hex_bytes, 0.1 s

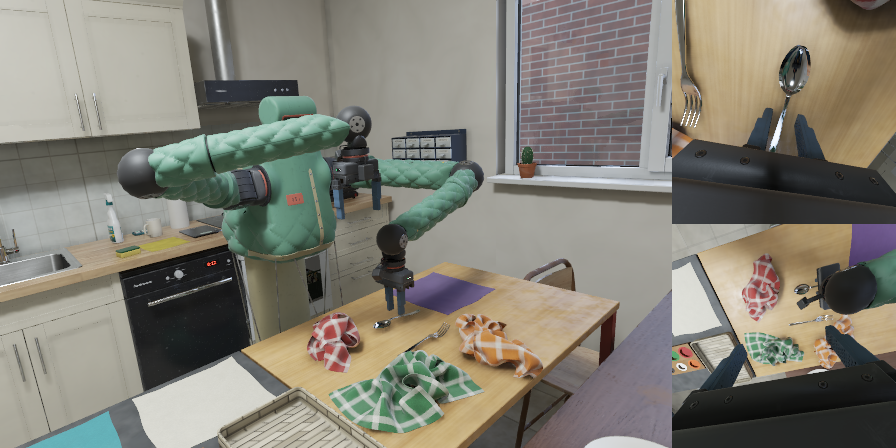R 41 212 1045, 0 100 0, 78 0 63, 110. L 130 534 1150, 0 100 0, -62 0 78, 32. Base. Camera 707, -2 23 97, 100 8 0

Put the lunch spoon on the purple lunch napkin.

8008008008008008000007FD7FF84C7FB80280DB58800800800
